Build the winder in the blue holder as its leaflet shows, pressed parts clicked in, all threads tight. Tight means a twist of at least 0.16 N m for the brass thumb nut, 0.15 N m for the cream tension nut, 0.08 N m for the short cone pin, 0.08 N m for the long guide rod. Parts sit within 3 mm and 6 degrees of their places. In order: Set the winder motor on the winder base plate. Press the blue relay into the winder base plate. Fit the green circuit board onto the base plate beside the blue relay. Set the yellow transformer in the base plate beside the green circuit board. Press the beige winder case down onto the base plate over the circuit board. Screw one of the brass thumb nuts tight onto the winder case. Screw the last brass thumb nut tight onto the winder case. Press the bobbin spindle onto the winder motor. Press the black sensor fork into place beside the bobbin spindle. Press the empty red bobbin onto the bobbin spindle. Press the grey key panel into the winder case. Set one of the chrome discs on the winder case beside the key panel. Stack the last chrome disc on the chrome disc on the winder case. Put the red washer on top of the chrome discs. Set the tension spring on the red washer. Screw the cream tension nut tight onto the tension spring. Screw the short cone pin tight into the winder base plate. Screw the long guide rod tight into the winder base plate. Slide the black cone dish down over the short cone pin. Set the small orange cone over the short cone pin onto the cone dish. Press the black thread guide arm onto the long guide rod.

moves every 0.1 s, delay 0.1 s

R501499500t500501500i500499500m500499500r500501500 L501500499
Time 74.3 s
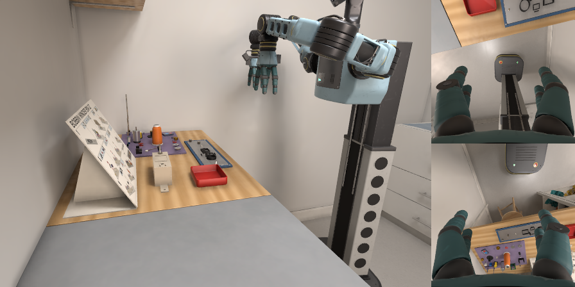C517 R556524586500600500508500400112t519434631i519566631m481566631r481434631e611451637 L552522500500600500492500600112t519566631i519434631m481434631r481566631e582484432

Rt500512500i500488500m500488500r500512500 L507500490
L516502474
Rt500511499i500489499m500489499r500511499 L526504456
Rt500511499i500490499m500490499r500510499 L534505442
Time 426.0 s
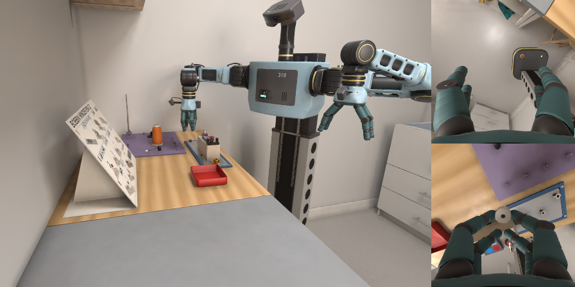C517 R477571543500600500513500599019t518483631i519518631m481508629r481491629e476514620 L603547442500600500429500570112t519566631i519434631m481434631r481566631e674514460

R500500501t500503499i500494498m500503501r500497501
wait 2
R501490501t500505499i500493498m500500501r500500501
R501480501t500506498i500491497m500498499r500502499
R501472501m500497499r500503499
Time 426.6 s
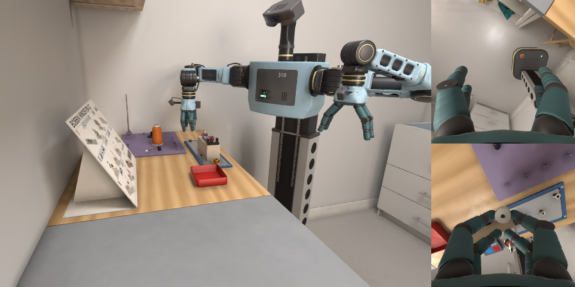C517 R477571543500600500513500599019t518482631i519518631m481509629r481490629e476514620 L603546442500600500429500570112t519566631i519434631m481434631r481566631e674514460

R500472501t500505498i500492497m500499499r500501499
R500480501t500504499i500493498
R500489500m500501500r500499500
Rt500505498i500492497m500499500r500501500
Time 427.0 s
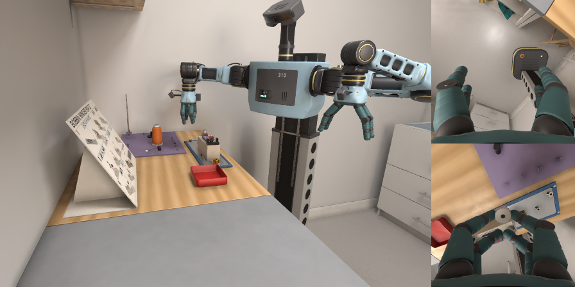C517 R477562543499600500513500599019t518483631i519518631m481508628r481491629e476513620 L604547442500600500429500570112t519566631i519434631m481434631r481566631e674514460

R501499501i500491497
Rt500506498
Ri500490496m500498499r500502499
Rt500507498i500489496 B496502500
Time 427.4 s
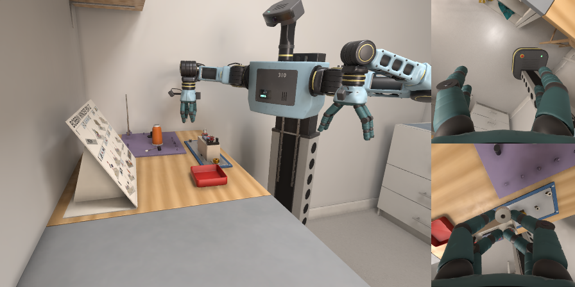C517 R477561543500600500513500599019t518483631i519518631m481507628r481492629e476513619 L603547442500600500429500570112t519566631i519434631m481434631r481566631e674514460

B485507499
Rm500498499r500502499 B470514498
B460520497
B459521497
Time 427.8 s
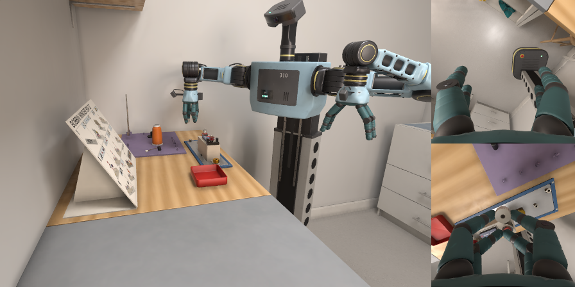C517 R481562545500600500513500599018t518483631i519517630m481507628r481492628e482513622 L607547443501600500429500570112t519566631i519434631m481434631r481566631e680514463

B466517497
Rm500498499r500502499 B481509499
R493503497
hold
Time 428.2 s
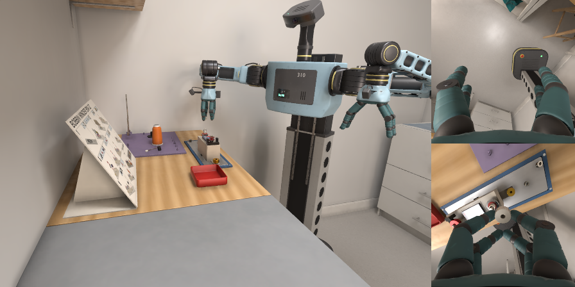C517 R499560552499600500514500599018t518483631i519517630m481506628r481493628e497513628 L625546449499600500429499571112t519566631i519434631m481434631r481566631e694514467

hold
hold
hold
hold
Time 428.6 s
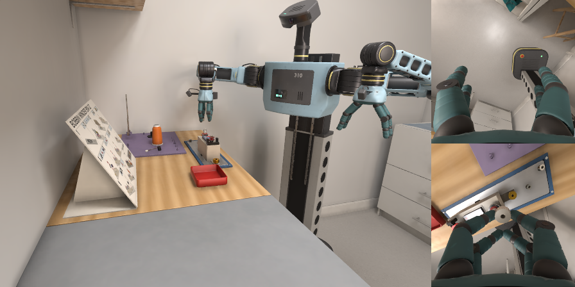C517 R496561551500600500513500599018t518483631i519517630m481506628r481493628e496513627 L622547448500600500429500571112t519566631i519434631m481434631r481566631e693514467

hold
hold
hold
hold
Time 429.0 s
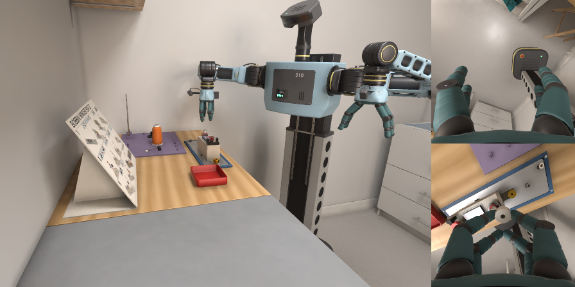C517 R497561551500600500513500599018t518483631i519517630m481506628r481493628e496513627 L622547448500600500429500571112t519566631i519434631m481434631r481566631e693514467

hold
hold
R504504492500503500500
R507509484500505500500
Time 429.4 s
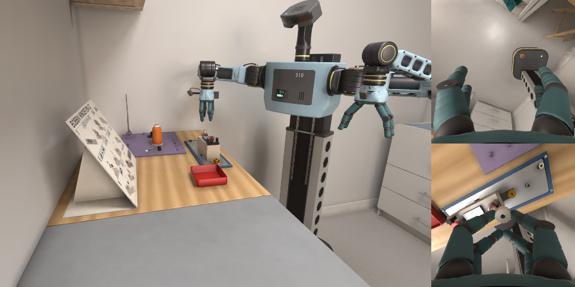C517 R497561551500600500513500599018t518483631i519517630m481506628r481493628e496513627 L623546448500600500429500571112t519566631i519434631m481434631r481566631e693514467

R509515481500507500500
R508518484500506500500
R505514490499505500500
R503509496
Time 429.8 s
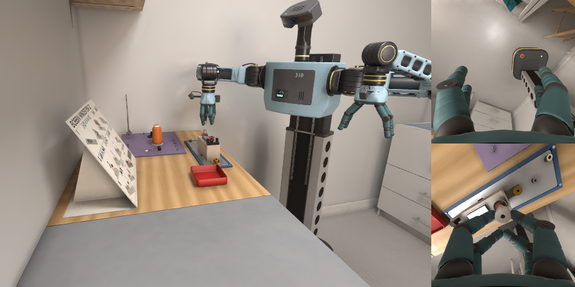C517 R499565546500600501520499598018t518483631i519517630m481506628r481493628e493513622 L622547448500600500429500571112t519566631i519434631m481434631r481566631e693514467

R501503499
hold
hold
hold
